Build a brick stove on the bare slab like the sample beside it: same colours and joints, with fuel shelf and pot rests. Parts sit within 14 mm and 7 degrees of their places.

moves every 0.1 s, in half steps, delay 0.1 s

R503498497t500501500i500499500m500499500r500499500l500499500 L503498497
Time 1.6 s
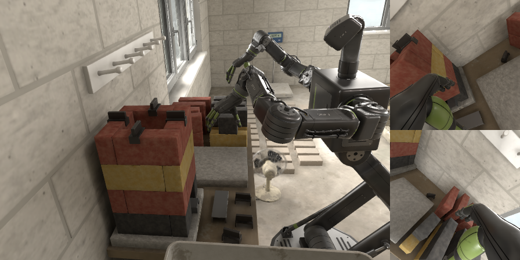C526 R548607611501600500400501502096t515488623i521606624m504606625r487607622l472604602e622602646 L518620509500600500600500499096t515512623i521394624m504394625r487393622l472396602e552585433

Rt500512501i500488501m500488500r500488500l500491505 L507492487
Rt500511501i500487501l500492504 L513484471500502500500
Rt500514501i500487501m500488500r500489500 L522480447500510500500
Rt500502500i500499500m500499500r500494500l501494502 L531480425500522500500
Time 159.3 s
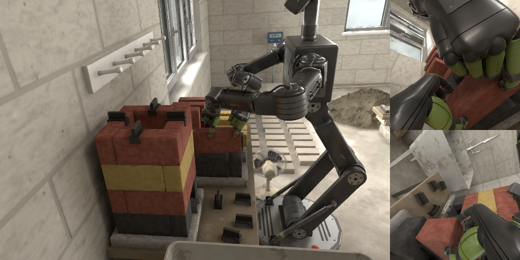C526 R531638528454589507485500401031t514516624i515580625m506545563r490542556l478542551e546604625 L506637530473596504485500401032t518486624i517422626m506455563r490457556l478458551e564577455

R511506491e504504484 L508500491e506502497
Le499500501
hold
Lt498469493
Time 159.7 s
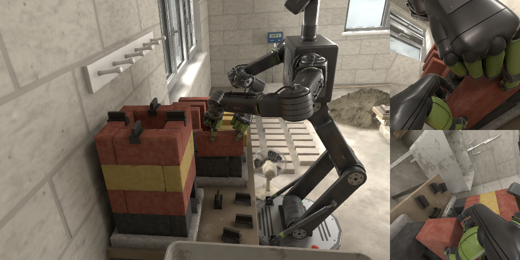C526 R532640525454589507485500401031t514516624i515580625m506545563r490543556l478542551e547604621 L508638528474596504485500401032t518486624i517422626m506455563r490457556l478458551e567578453

R506496503
R507500504 L503494503
R506504505500502503500 L503496506501502501500
R506506505 L504498507500502503500
R506506505500502503500 L503496506
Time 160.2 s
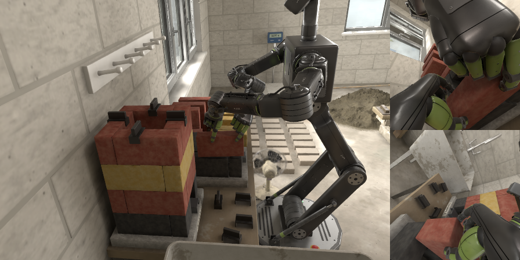C526 R532641525454588507485500401031t514516624i515580625m506545563r490543556l478542551e547605621 L508639528473596504485500401032t518486625i517422626m506455563r490457556l478458551e567578453

R506506505 L503498506500500503500
R506506505 L503498506500502503500
R506506505501500501500t505532492 L504498504
R504506504 L503500503
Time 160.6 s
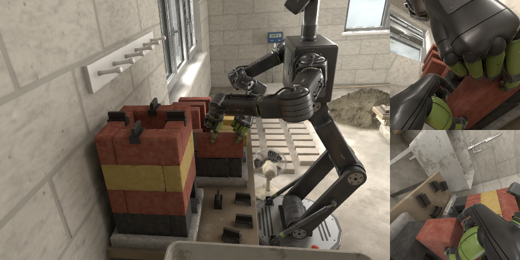C526 R532643526452588507484500401031t514516624i515580625m506545563r490543556l478542551e548606621 L508641528472596504484500401032t518486625i517422626m506455563r490457556l478458551e567579453

R504506504 L503500503
R504494501500500500500 L504490501
hold
L501490501
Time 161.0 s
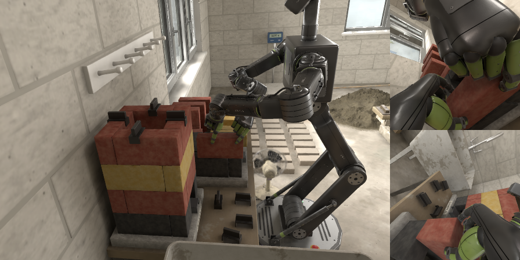C526 R533644526451587508484500401031t514516624i514580625m506545563r490543556l478542551e548607621 L508642529471596504484500401032t517485625i517422626m506455563r490457556l478458551e567579453

R504494504
hold
hold
R503498503t504528493i503472494 L500498503t498472494i502528493
Rt502513498i501487499 Lt498487498i500513498
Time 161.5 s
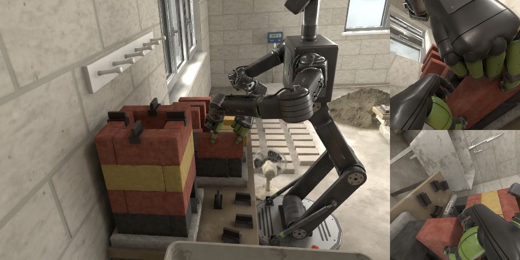C526 R533644526452587508484500401031t515516625i515580625m506545563r490543556l478542551e548606621 L508642529472596505484500401032t517486625i517422626m506455563r490457556l478458551e567579453

R504498504t500499500i500501500 Lt500501500i500499500
Rt500497500i500502500 Lt500502500i500497500
Rt500495500i500504500 Lt500504500i500496500
Rt501489500i501508500m500499504r500499502l500499501 L504500501t499509500i500491500m500501504r500501502l500501501
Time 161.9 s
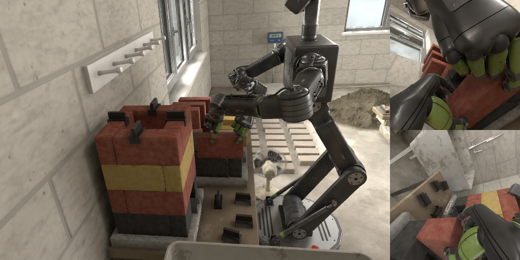C526 R533644526452587508484500401035t514514625i514583625m506545563r490543556l478542551e548607621 L507641529471596505484500401036t518488625i517420626m506455563r490457556l478458551e567579453

Rt501492500i501508500m500499506r500500504l501498505 Lt498508500i499493500m500501506r500502506l500500503
Ri500503500m500500506r500499504l500499503 Lt498504500i499497500r500501505l500501504
Rt500499500i500498500m500500506r500497504l501498505 Lt498499500m500500506r500501503
R501484501t500501500i500496500m500500505r500497504l501499504 L504484501i499501500m500500505r500502504l501503504
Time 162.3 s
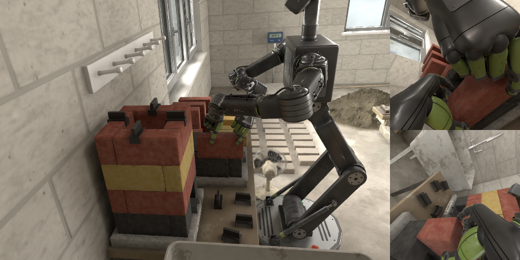C526 R533644526452587508484500401046t515506625i515590625m506544568r490542560l478540555e548607621 L508642529471596505484500401046t516496625i516412626m506456568r490459560l478459554e567579453

R500464503m500500504r500499505 L503464503m500501505l501502503
R489452512i500499500 L490454510500498500500l501501503
R474452525500498500500m500500501r500500502l500500501 L472454521500496500500r500500502
R453464544500490503500m500500501r500500501l500500501e484466553 L449464534500490500500l500500502
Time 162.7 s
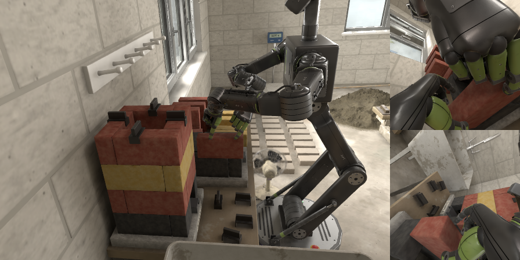C526 R531637527452587508484500401044t515507625i515587625m506544573r490540565l479539559e547604622 L506634530471596504485500401043t515494625i515413626m506457574r490461564l479461558e567578453

R437480562499480507500e484462578 L431480545499480499500r500499501
R428490572499474510500e492468591 L421490550499474499500r500499501l500500501
R428498572499472510500 L424498547501472499500
R429502571499472510500 L425502542501472499500
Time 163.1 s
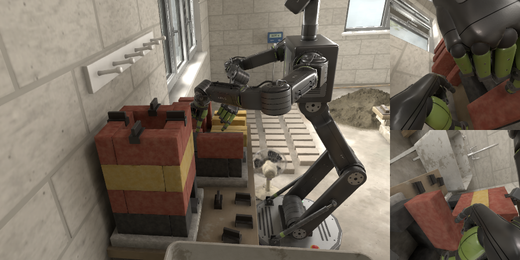C526 R516633540447585500500500400044t515507625i515587625m506544574r490540566l479539559e544597637 L490631539473596500500499400043t515494625i515413626m506457574r490460566l479461560e555576461

R430506569500472508500 L426506541500472500500e447496554
R429506568499474507500 L428506542500474500500e447492560
R430506566497478509500 L432504541500476500500
R441504554499484507500 L445504536500482500500
